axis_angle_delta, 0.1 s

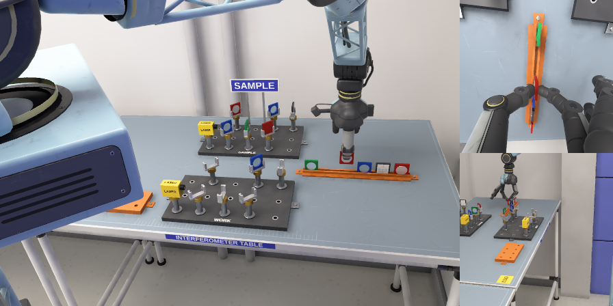R 836 354 87, 5 5 -100, 61 79 7, 0, tips 0 -13 175, 30 110 168, 0 10 177, -30 111 168. Base. Camera 131 -454 737, 33 79 -52, 90 -43 -10

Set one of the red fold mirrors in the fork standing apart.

position: -1.6 0.8 3.9; rotation: -0.04 0.12 0.99 4.0; gripper: 0.0; thumb: 0.0 1.2 -0.5; index: 0.0 -0.8 0.5; middle: 0.0 -2.0 -0.9; ring: 0.0 -0.8 0.5
base: 0.0 0.0 0.0
